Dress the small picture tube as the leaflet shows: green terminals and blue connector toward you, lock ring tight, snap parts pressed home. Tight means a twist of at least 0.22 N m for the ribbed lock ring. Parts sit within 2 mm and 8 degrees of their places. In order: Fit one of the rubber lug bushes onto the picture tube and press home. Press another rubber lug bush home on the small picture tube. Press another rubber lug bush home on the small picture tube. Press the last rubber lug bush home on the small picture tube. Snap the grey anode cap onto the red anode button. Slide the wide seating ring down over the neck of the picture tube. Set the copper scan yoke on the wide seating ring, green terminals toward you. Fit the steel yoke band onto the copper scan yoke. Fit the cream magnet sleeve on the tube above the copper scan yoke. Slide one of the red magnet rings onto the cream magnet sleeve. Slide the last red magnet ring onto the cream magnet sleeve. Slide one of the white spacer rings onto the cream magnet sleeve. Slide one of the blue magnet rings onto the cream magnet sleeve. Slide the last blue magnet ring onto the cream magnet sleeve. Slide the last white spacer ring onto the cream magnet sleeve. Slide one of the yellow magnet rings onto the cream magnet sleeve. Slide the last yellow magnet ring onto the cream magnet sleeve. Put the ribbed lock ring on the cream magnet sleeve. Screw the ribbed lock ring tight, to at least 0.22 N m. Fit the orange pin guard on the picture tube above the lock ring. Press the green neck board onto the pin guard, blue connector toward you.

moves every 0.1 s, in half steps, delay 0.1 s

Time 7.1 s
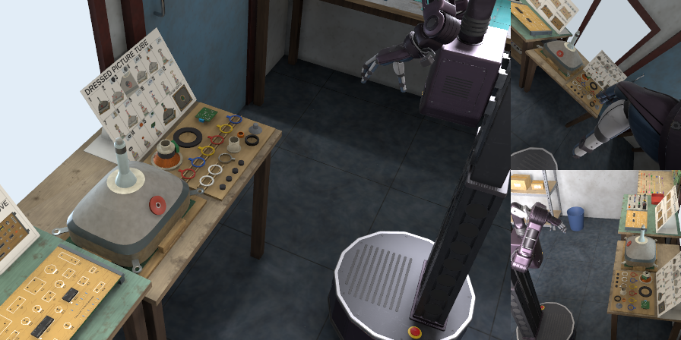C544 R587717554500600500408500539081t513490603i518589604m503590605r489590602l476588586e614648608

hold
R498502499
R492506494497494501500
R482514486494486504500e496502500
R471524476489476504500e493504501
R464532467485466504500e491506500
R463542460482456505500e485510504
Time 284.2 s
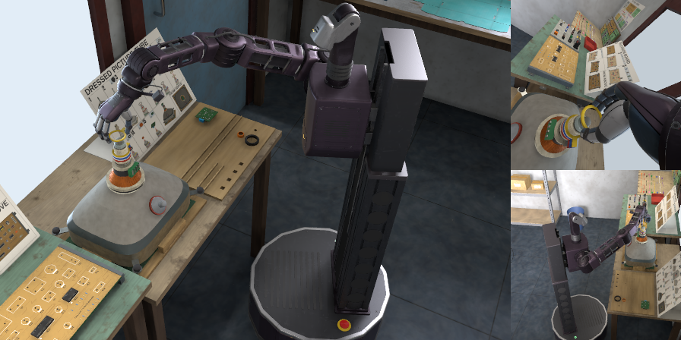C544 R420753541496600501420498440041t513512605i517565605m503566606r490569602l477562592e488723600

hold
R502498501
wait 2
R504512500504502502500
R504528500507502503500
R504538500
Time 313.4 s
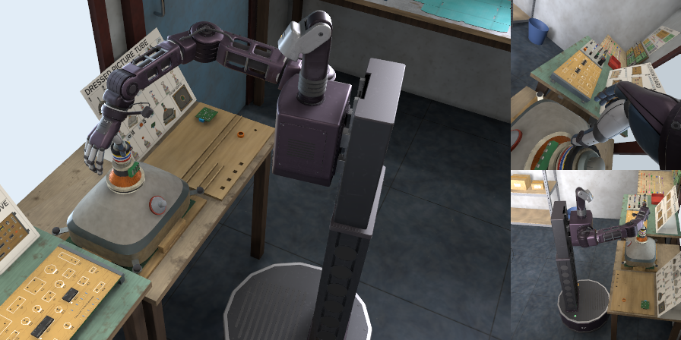C544 R415763527500600500446500416067t521501605i518581606m504581605r489581602l476581589e473718593

R475500526500494500500t490498499
R485500535500494500500t491495499
R500500539500494500500t493491498e505500522
R513500539501494503500t495488498
R528498530502494501500t499486498
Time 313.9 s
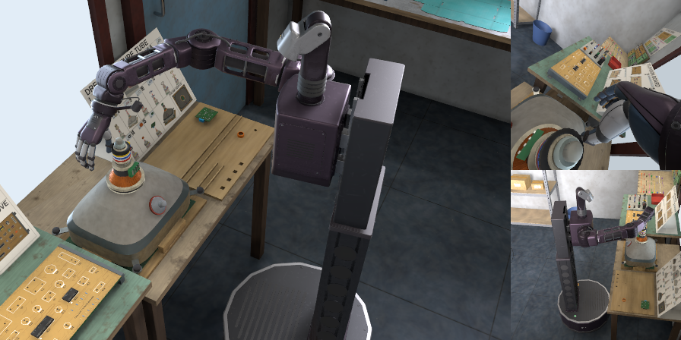C544 R410763533501600500449500414061t509508605i518581606m504581605r489581602l476581589e473720594

R538498519500494500500t504486499
R541498505500494500500t508489499
R540498494500494500500t511493500
R538498484500494500500t512499501
R531498474501494498500t512503502
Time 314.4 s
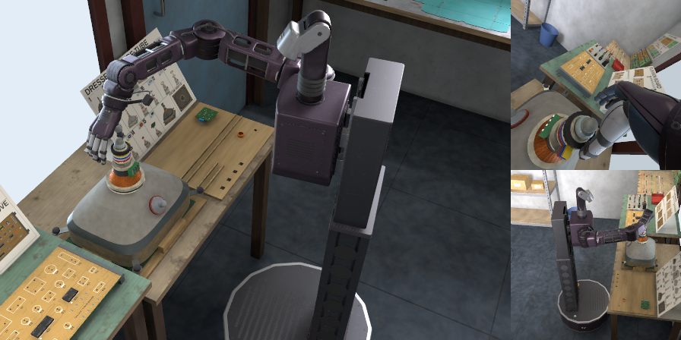C544 R417763538499600500454500411078t505490602i518581606m504581605r489581602l476581589e476718602

R524498465500494500500t510506502
R515500461500494500500t506508502
R503500460500496500500t503510502
R490502463500496500500t499510502
R477500472500494500500t497508501
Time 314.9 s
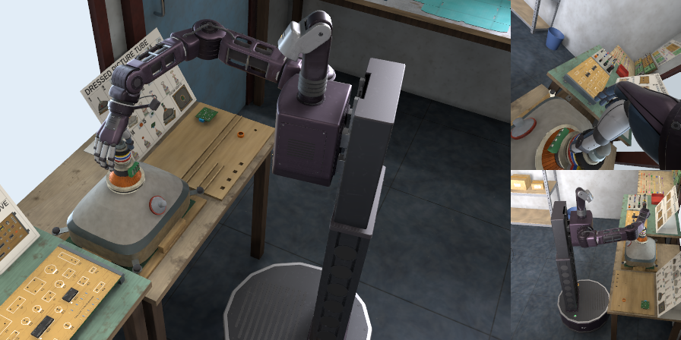C544 R421763530500600500458500409074t519495604i518581606m504581605r489581602l476581589e475718598

R471500483500494500500t495506501
R467500496500494500500t494503500
R466500507500494500500t491501500
R471500522500494500500t490498499
R480500530500494500500t490495499
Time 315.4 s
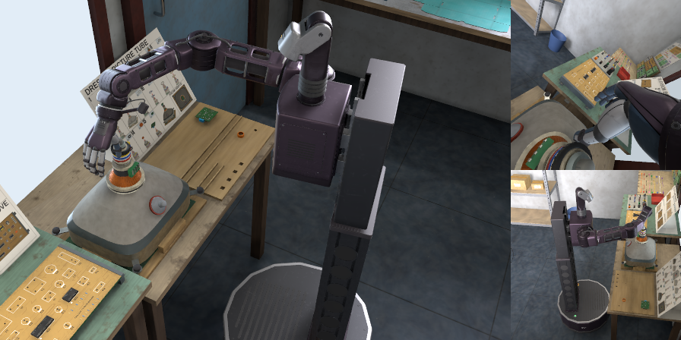C544 R414763527500600500463500407063t517505605i518581606m504581605r489581602l476581589e472722591

R494500539500494500500t492492499e502500514
R506500540499494502500t495488499
R521498536501494503500t499485499
R532500527502494501500t503485498
R539500515501494498500t508485498
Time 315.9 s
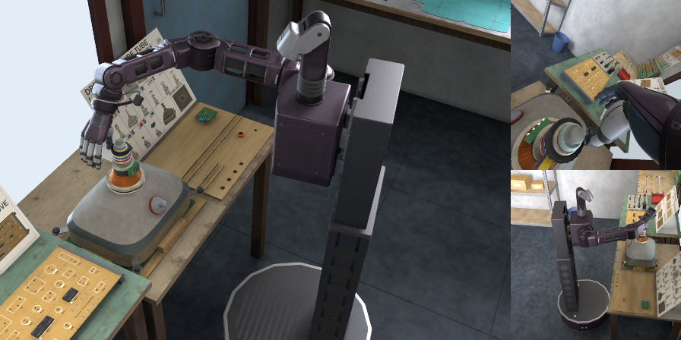C544 R413763534500600500467499406064t503505605i518581606m504581605r489581602l476581589e473722595

R541500507501494498500t512490499
R535498511t513496500
R522500520t511501501
R513502525t506505501
R510502522t499507502
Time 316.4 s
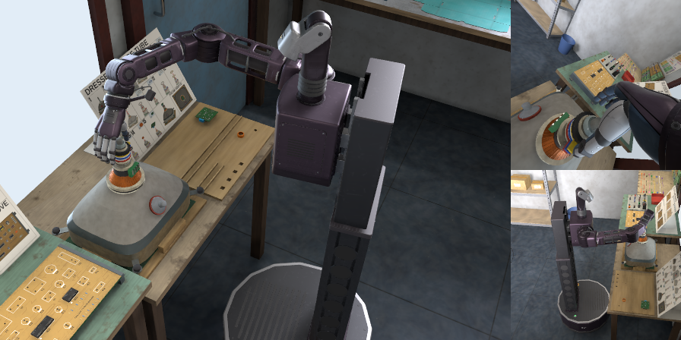C544 R420763539500600500470500405078t515490603i518581606m504581605r489581602l476581589e477722604

hold
Rt497504501
R503500497
hold
hold
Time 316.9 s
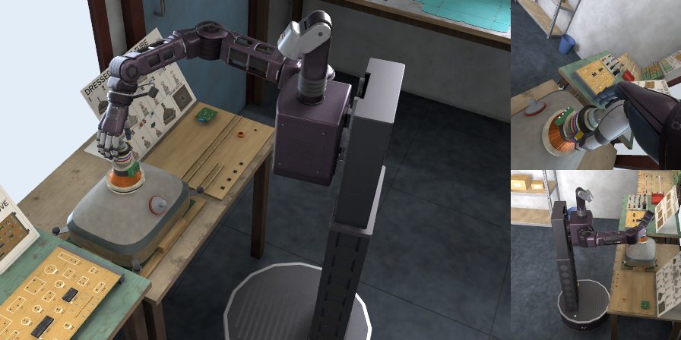C544 R421763542500600500470500405071t513497605i518581606m504581605r489581602l476581589e477722606

Rt499505500i500497500m500495500r500494500l501488503
hold
Rt500505500i500497500m500495500l500489502
Rt500504500i500497500m500495500r500494500l500494500
Rt500504500i500497500m500495500r500495500l500496500
Rt500505500m500495500r500495500l500495500
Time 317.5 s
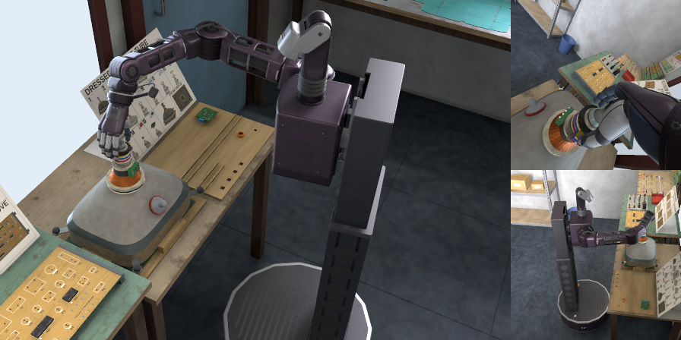C544 R421763542500600500470500405060t513503605i518577606m504575605r489573602l477567592e477722606

Rt500504500i500497500m500495500r500495500l500495500
Rt500504500i500497500m500495500r500495500l500495500
Rt500504500m500495500r500495500l500495500
Rt500504500i500497500m500495500r500495500l500495500
Rt500499500i500497500m500498500r500495500l500495500
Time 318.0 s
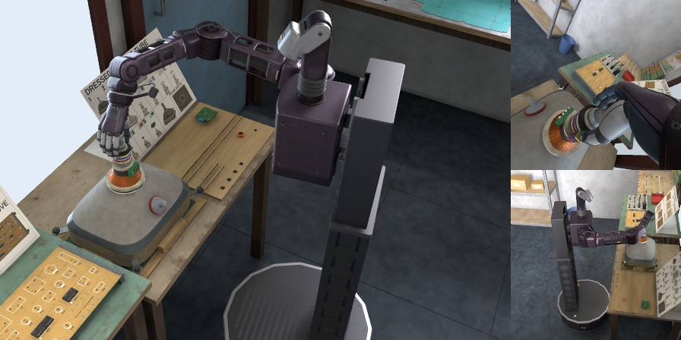C544 R421763542500600500470500405049t513508605i518573606m504568605r489566602l477561592e477722606

Rt500499500i500497500m500501500r500495500l500495500
Ri500496500m500501500r500495500l500495500
Rr500495500l500495500
Ri500496500r500495500l500495500
Ri500495500r500501500l500495500
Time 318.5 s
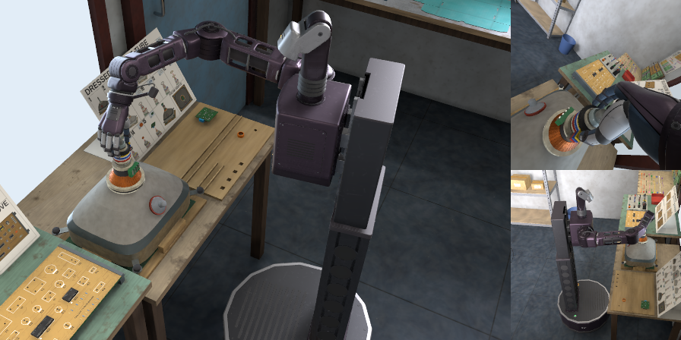C544 R421763542500600500470500405048t513508605i518568606m504568605r489560602l477553592e477722606

Ri500494500r500501500l500495500
Ri500494500l500495500
Rt500511499i500495499m500497499r500501500l500513500
Rt501521497i499490498m500494499l500515500
Rt502529494i499485496m500492498r500499500
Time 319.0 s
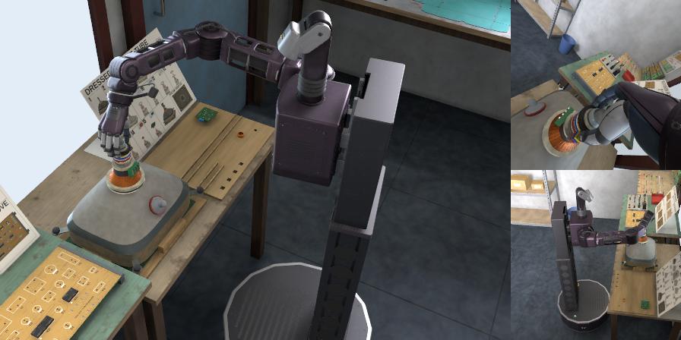C544 R421763542500600500470500405045t513508605i518565606m504568605r489560602l476549592e477722606

hold
Rt502528493i499481495m500490498r500496499l501499500
Rt502524495i499483497m500491499
Rt502520497i499486498m500493499
R501498498t502523496i499485497m501492499r501498500
Rt502526494i499483496
R501498498500502500500t502529493i499482496m501491498r501498500
R501498498500512500500t502525494i499484496m500492498
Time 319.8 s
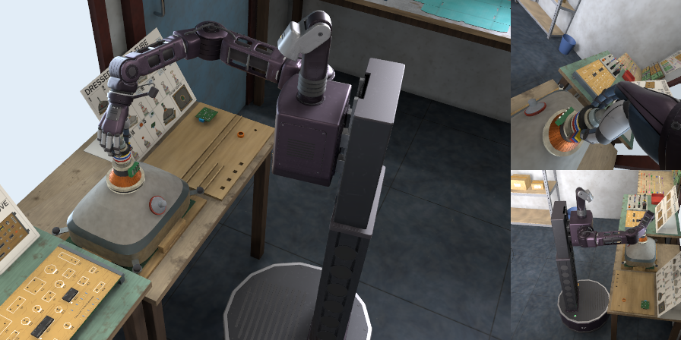C544 R421763542500600500470500404042t512511604i518564606m503566605r490559602l477560592e477722606

R501498498500522500500t502521496i499487497m500493498e509480510
R501498498500530500500t502524495i499485497
R499498497500532500500t503527494i499484496m500492498r500497499
R499498497499532502500t503529493i499483496m500491498
R499498497499532502500t504529493
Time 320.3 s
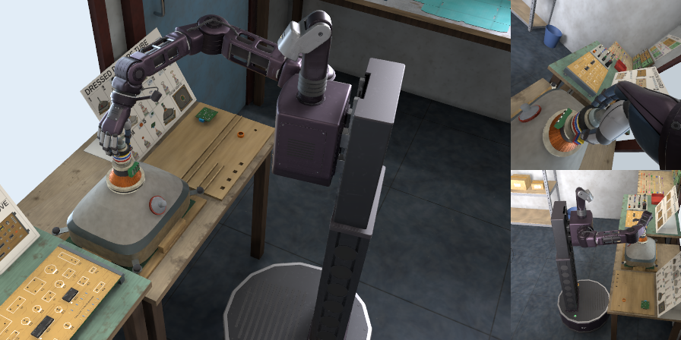C544 R421763542500600500453500412042t512510604i518564605m503566605r490559602l477560592e479718608

R501498498500532500500
R499498497500534500500
R499498497500534500500
R501498498500532500500e508462492
R498498499500532500500
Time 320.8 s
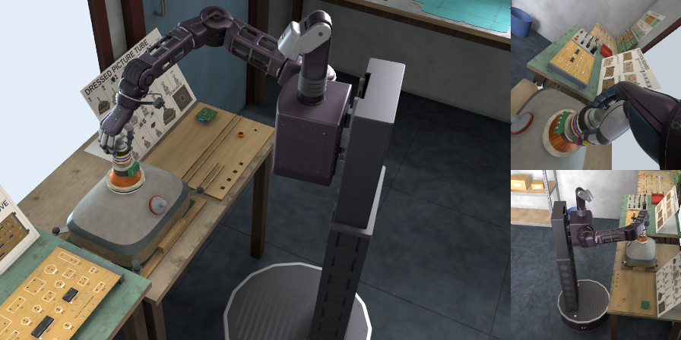C544 R421763541500600500431500428042t511510604i518564605m503566605r489559602l477560592e480712608

R498498499500532500500
R500498500500526500500t507529493
R500498500500518500500
R500498500502512501500
R499498502502512501500
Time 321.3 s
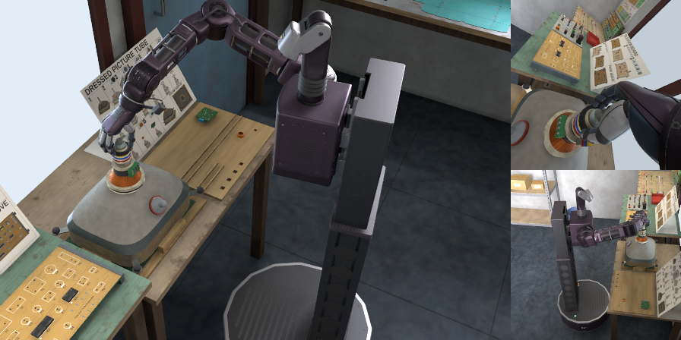C544 R421763541500600500418500443041t513511604i519563605m503566605r489560602l477560592e481705606

R499498502500512500500
R499498502500512500500
R499498502500512500500
R499498502502512501500
R499498502502512501500
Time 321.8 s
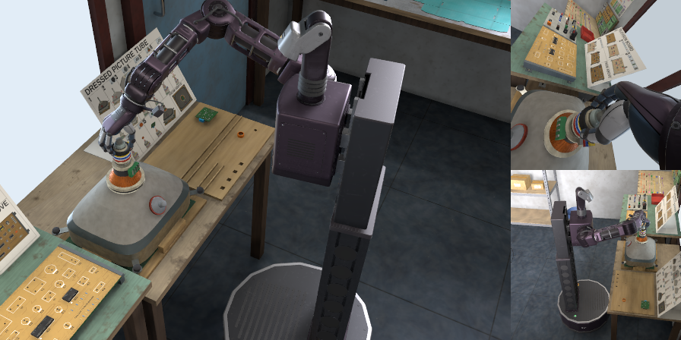C544 R421763541500600500413500450041t513511604i519563605m503566605r489560602l477560592e482703604

R499498502500512500500
R498498504500514500500
R498498504500514500500
R498498504500514500500
R498498504500512500500e502486490
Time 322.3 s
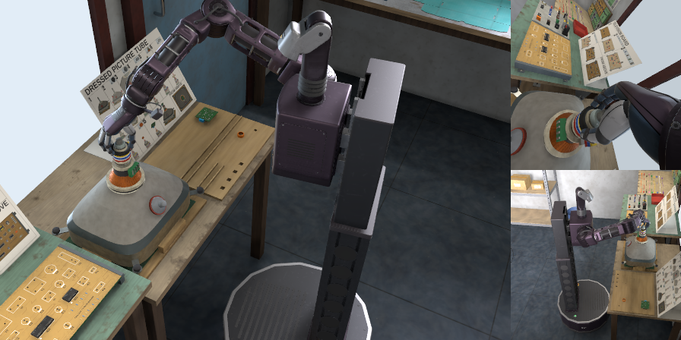C544 R421763541500600499410500457040t512511604i519563605m503566605r489560602l477560592e482702603

R498498504502512501500
R498498504502512501500
R498498504500514500500
R498498504500514500500
R498498504500514500500
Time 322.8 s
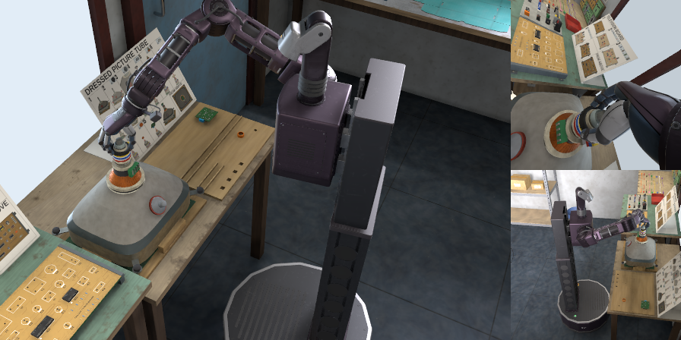C544 R421763541500600499406500466040t512511604i519562605m503566605r489561602l477560592e482699601

R500498504502512501500
R500498504502512501500
R502500501500500500500
hold
hold
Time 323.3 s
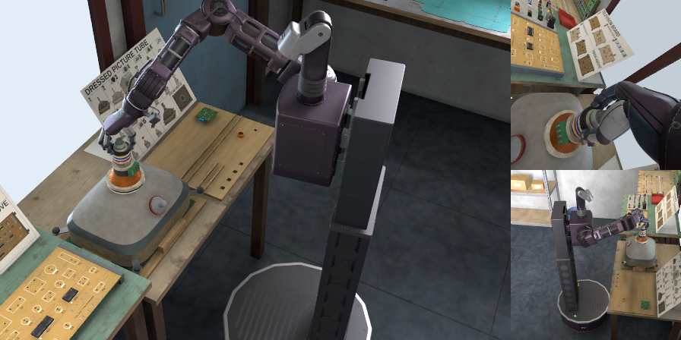C544 R421763541500600499405499469040t512511604i519562605m503566605r489561602l477560592e482699600

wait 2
Rt506527494i498486497m501491498
R499498502500498500500t503513498i499493499m500496499r500498500
R498496504502494501500t500499500i500501500m500501500r500501500
R500496504502494501500t500498500i500502500m499502500r500503500l500503500
Rt500496500i500504500m500504500r500505500l500505500
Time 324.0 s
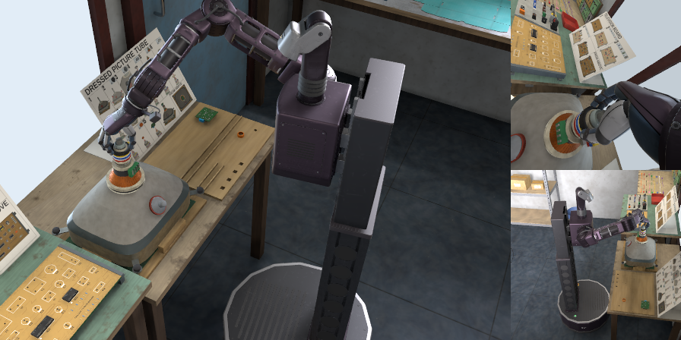C544 R421763541499600499406499466043t513509604i519564606m503567605r489561602l477560592e482699601

R502498501501500498500t499491500i499511500m500511500r500514500l500514500
Ri499512499m500508500r500512500l500514499
Rt500496500i499509499m500504500
Rt500501500i499502500
R501500498
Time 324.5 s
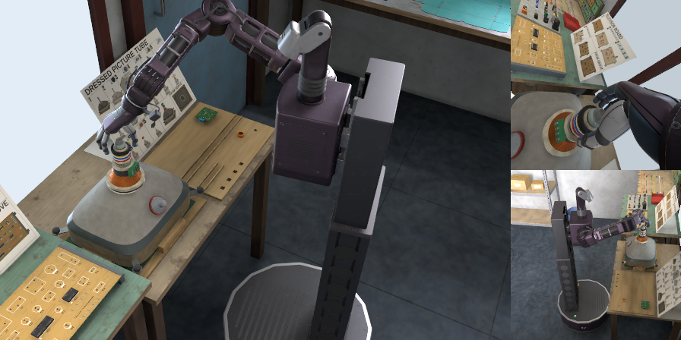C544 R421763541500600500406500465062t512501604i519576605m503576605r489575602l477575592e482699601

R501492498t500512500i499486500m500489500r500488500l499490500
R501480498t500512500i500488500m500488500
R504458500t500512500i500489500m500489500
R507440503i500499500m500498500
R522438525500494500500t500502500i500498500m500498500e530470531
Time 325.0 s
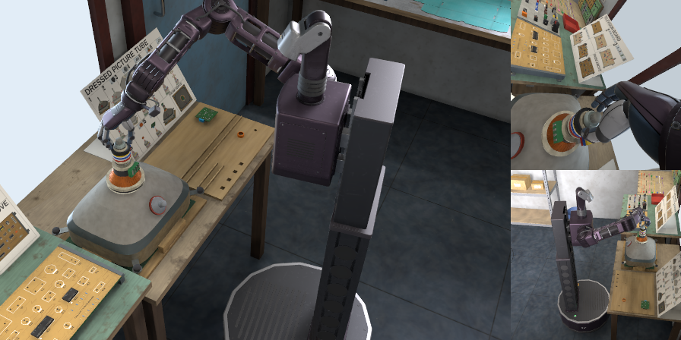C544 R421758542500600500406500465036t512514605i518563606m503563605r489564602l477564592e483698601

R546452553500482500500t501506499i500495499m500497499e547478567
R567478580500474500500t501515497i500489498m500494499e562496597
R577502593500472500500t501500500i499500500m500499500e568518609
R578520596500470500500t500496501i500504501m500502501e572532609
R577532593501470498500i500506501e575542603
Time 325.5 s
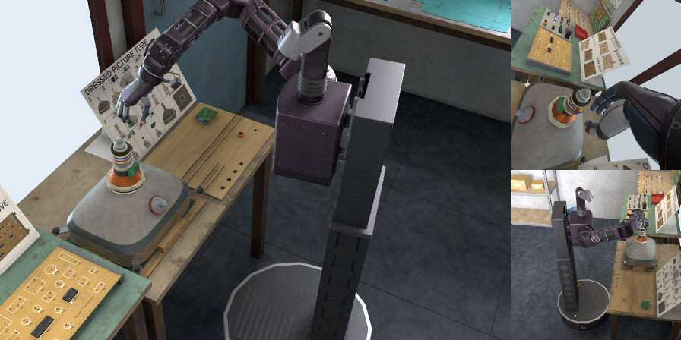C544 R433751557499600500413499451024t513523604i517558605m503560605r489563602l477564592e494695618

R576540591501470498500e579550594
R576546591501470498500e584558587
R574550590501468498500e586564578
R575554588501468498500e588566568
R573558587501468498500e590566558
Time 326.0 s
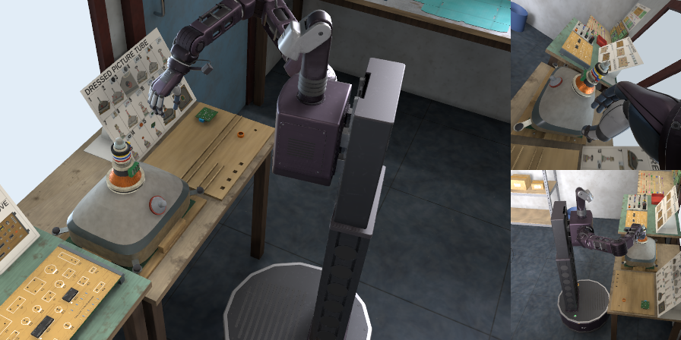C544 R451761579499600500428499431033t513517605i518562605m503563606r489563602l477564592e513707639

R574562585501470498500
R570562584501470498500
R568566583501470498500
R566568582501470498500
R565570579500470500500
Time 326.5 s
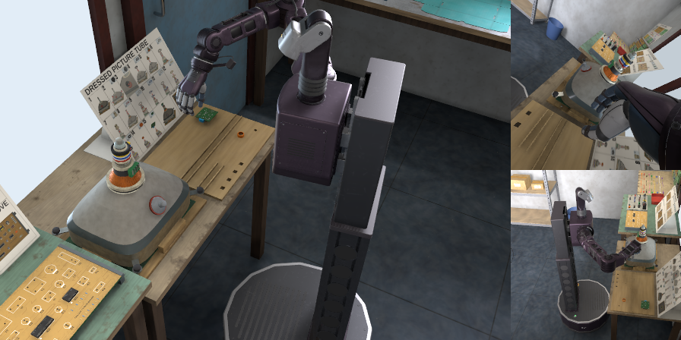C544 R467776600500600499447499415033t513517605i518562605m503563606r489563602l477564592e534722650

R564572579502470501500
R563574576502470501500
R561576575503470499500
R561580575501468498500
R558582572501468498500
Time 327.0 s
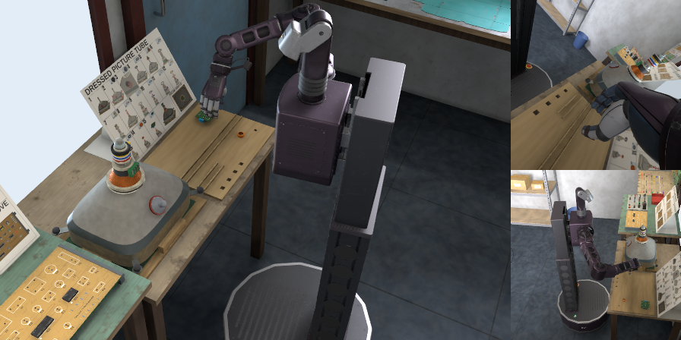C544 R483794619500600499469499405033t513517605i518562605m503563606r489563602l477564592e549731652

R557586569502470501500
R555588568502470501500e497512501
R552590565502470501500e480516500
R545586557503472499500e474516499
R537580545503476499500e468522499
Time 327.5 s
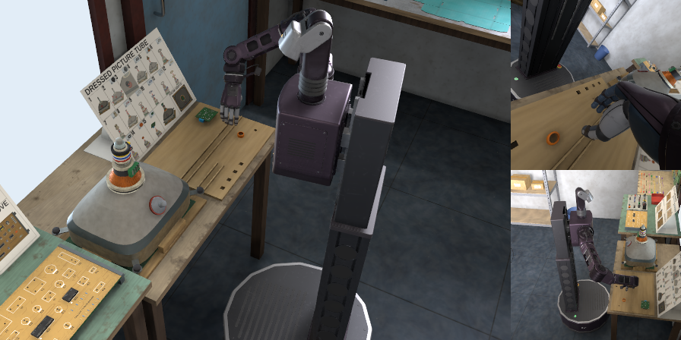C544 R496815636500600499494499400033t513517605i518562605m503563606r489563602l477564592e550735652

R526568531502482501500
R516554518502488501500
R508536508
hold
hold
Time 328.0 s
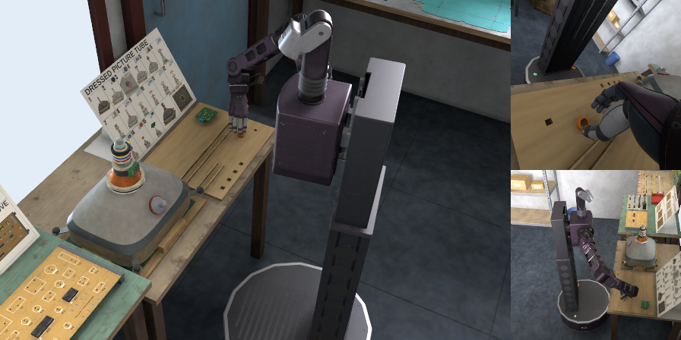C544 R501829642500600500505500400033t513517605i518562605m503563606r489563602l477564592e544740651

hold
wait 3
R498498499
hold
hold
hold
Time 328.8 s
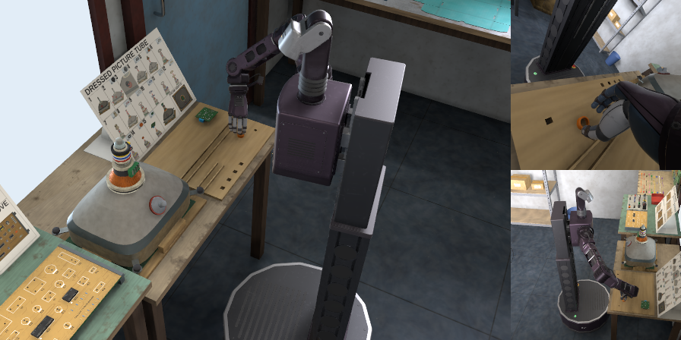C544 R501828642500600500505500400033t513517605i518562605m503563606r489563602l477564592e543741651

R499516497
R499530497
R499534497
R499526497
R501518498
R501512498
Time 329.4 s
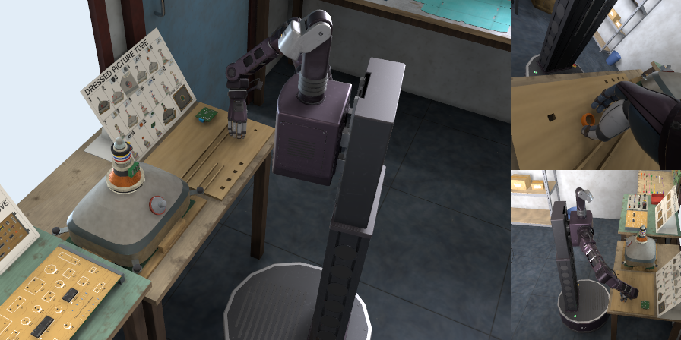C544 R500834642500600500505500400033t513517605i518562605m503563606r489563602l477564592e540743651

hold
hold
hold
Rt500507500i500495500m500494500r500495500l500496500
R503498499
Ri500495500m500494500r500494500l500496500
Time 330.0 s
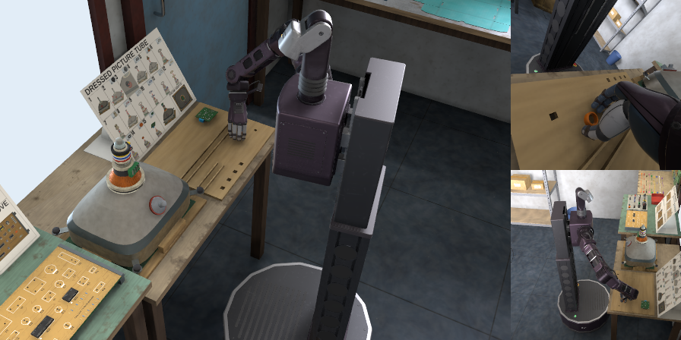C544 R500836642500600500505500400028t513519605i518560605m503560606r489561602l476562592e539744650

Rt500505500i500495500m500494500r500494500l500495500
Rt500504500i500495500m500494500r500494500l500495500
Rt499500500i500495500m500499499r500494500l501495500
Ri500495500r500494500l501494500
Rt500506499i500499500m500497499r500495500l500493500
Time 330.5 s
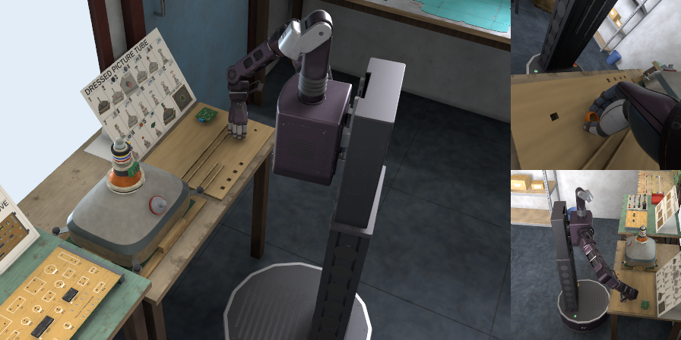C544 R501836642500600500505500400019t513522605i518554606m503555606r489552602l477555592e540744650

Rt501512497i500498499m500495499
Rt502513496
Rt501511497i500496499
Rm501494498
Rt499508498i499495498
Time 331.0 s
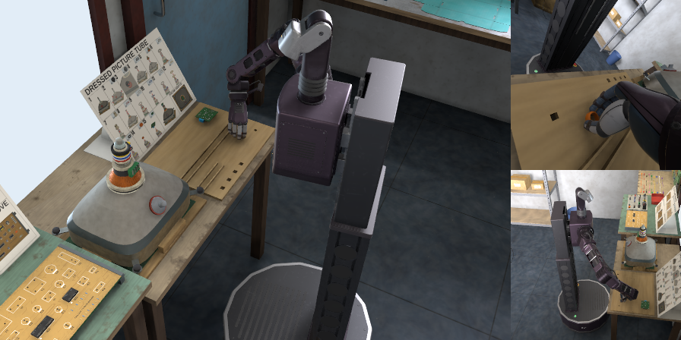C544 R501836642500600500505500400016t514526604i518554606m503555606r489548602l476549592e540744650

hold
hold
R500496500
R500492500
R499484497
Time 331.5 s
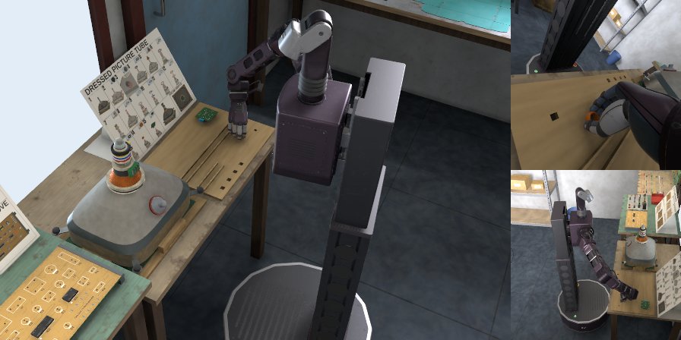C544 R501835642500600500505500400016t513525605i517553605m503555606r489548602l476549592e540744650

R500474496
R495462491500504500500
R489450486500508500500
R476438470498516499500
R466428454498524499500
